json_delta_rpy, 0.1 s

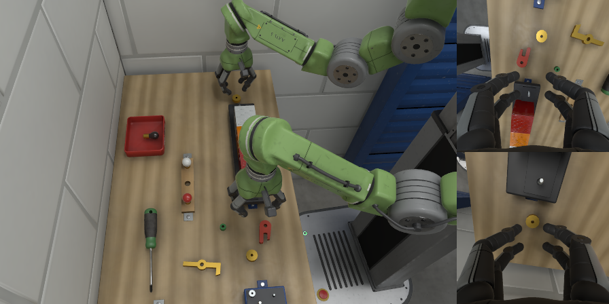R 419 -405 51, 0 0 -100, 99 14 0, 34, tips 18 -25 147, 18 25 147, -18 25 147, -18 -25 147. L 451 37 119, 0 0 -100, 100 4 0, 42, tips 18 28 147, 18 -30 147, -18 -30 146, -18 30 147. Base. Camera 582 393 881, -10 -55 -83, -99 16 2

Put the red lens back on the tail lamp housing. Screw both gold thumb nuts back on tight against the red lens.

{"left": {"position": {"x": 3.2, "y": 22.7, "z": -3.0}, "rotation": {"roll": -0.3, "pitch": -0.1, "yaw": 1.4}, "grip": 0.20, "thumb": {"thumb_x": 0.0, "thumb_y": -2.8, "thumb_z": 0.0}, "index": {"index_x": 0.0, "index_y": 2.2, "index_z": 0.0}, "middle": {"middle_x": 0.0, "middle_y": 2.2, "middle_z": 0.0}, "ring": {"ring_x": 0.0, "ring_y": -2.2, "ring_z": 0.0}}}
